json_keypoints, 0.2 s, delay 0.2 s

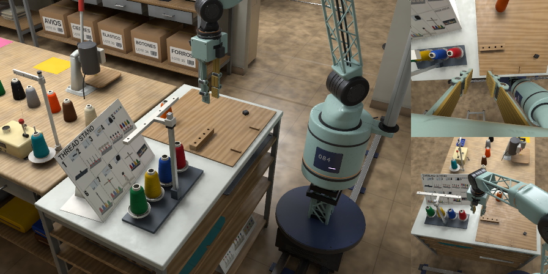R 501 -433 320, 2 4 -100, -98 20 -2, 46. Camera 1784 256 1155, -71 -40 -58, -48 88 0
{"arm": {"points": [498.2, -437.8, 439.9, 533.3, -439.5, 320.6, 469.1, -426.3, 319.5]}}

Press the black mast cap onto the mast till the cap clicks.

{"arm": {"points": [412.1, -440.6, 392.6, 445.3, -444.0, 272.8, 382.1, -426.6, 272.7]}}
